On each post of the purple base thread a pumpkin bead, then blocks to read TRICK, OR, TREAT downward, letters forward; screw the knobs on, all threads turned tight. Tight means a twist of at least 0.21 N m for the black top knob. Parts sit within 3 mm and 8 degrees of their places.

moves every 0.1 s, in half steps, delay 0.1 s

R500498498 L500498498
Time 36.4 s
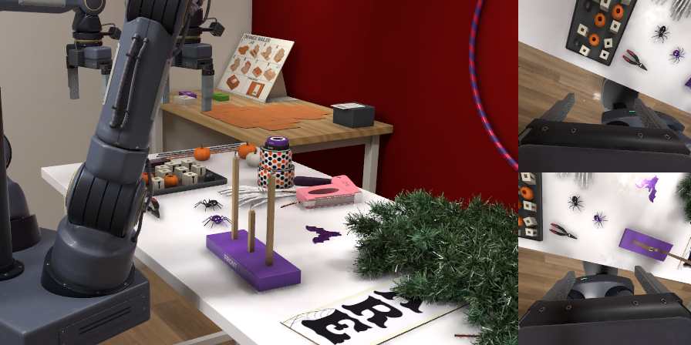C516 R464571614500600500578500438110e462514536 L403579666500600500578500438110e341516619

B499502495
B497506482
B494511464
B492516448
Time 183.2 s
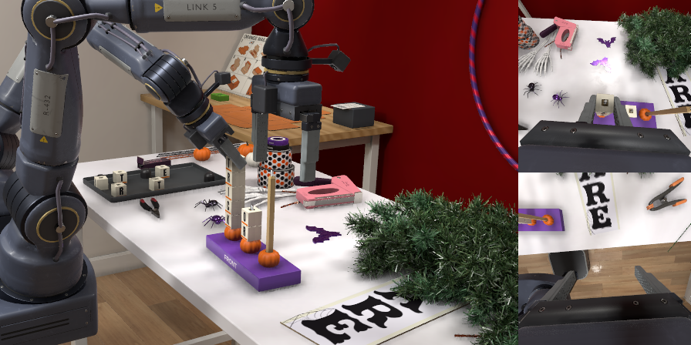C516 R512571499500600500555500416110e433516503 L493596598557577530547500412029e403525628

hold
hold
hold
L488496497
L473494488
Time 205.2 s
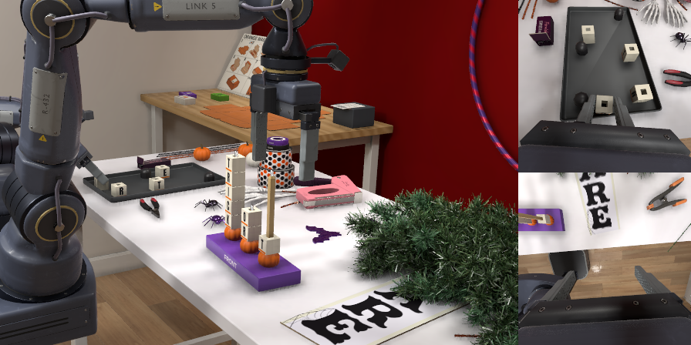C516 R511571500500600500555500416110e434515503 L402637698558577527542500409033e293586660

L500498498500500500495
hold
L500500498502500500495
hold
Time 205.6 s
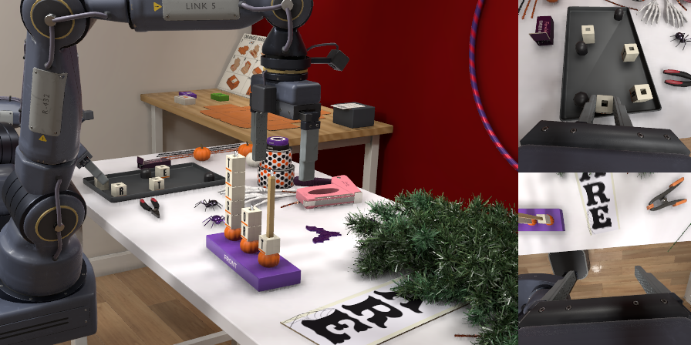C516 R511571500500600500555500416110e434515503 L402637698558577527542500409029e293586660

L498500500500500500495
L498500500498500500504
L500488500
L500470500
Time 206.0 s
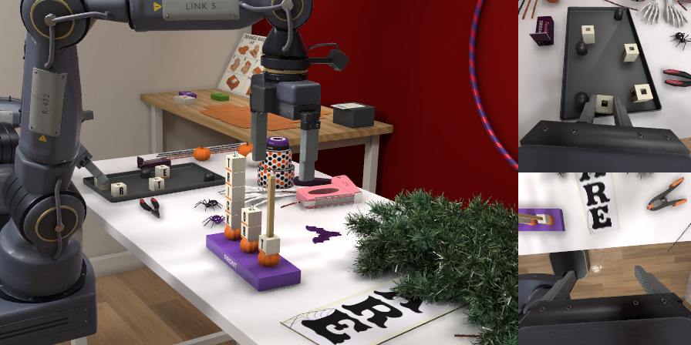C516 R511571500500600500555500416110e434515503 L402636698558577526542500409029e293585660

L502444496
L506422492
L521418477e512454501
L545430453e529450518
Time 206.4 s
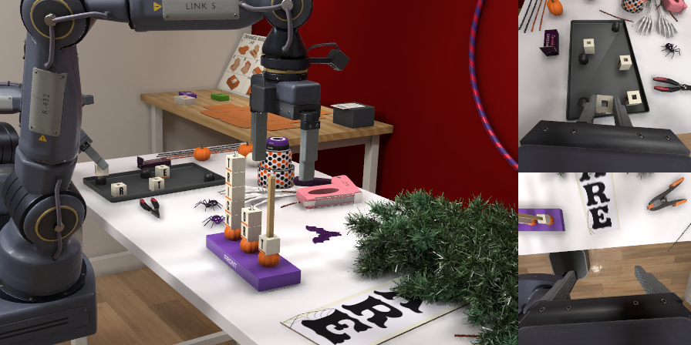C516 R511571500500600500555500416110e434515503 L403625697558577527542500409029e294579659

L566444432
L574454425502498498500
L573458421
L577460419500498500500
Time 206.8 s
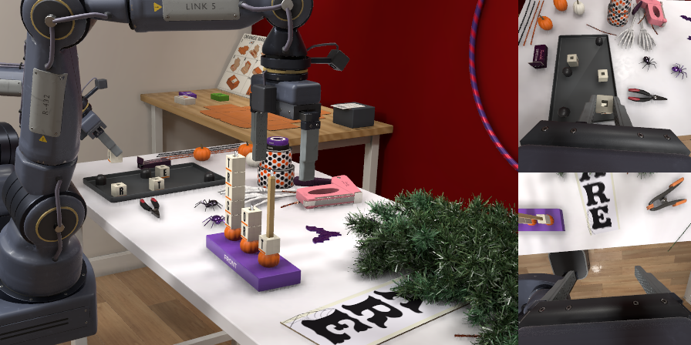C516 R511571500500600500555500416110e434516503 L418613682558576528543500410029e306562665

L575460419
L575460421
L575460419500500498500e598420502
L575460419500498498500e603418488
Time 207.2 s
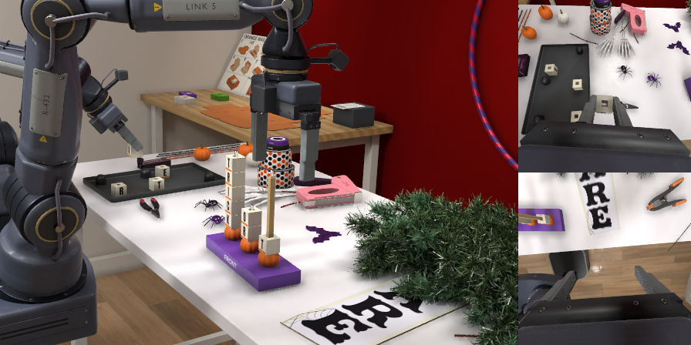C516 R512571500500600500555500416110e433516503 L432606668557577528544501410029e320548668

L573460423
L572462426
L568464428498500500500e585428441
L560464434500498500500
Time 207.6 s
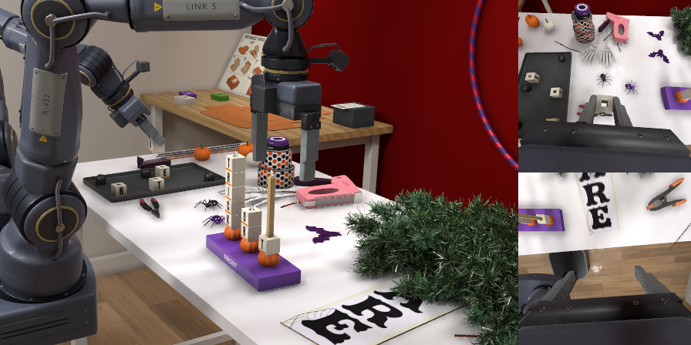C516 R512571499500600500555500416110e433516503 L447598652557577529545500411029e341532662

L554466441
L558466438
L566466430498500498500
L573462421e619520517
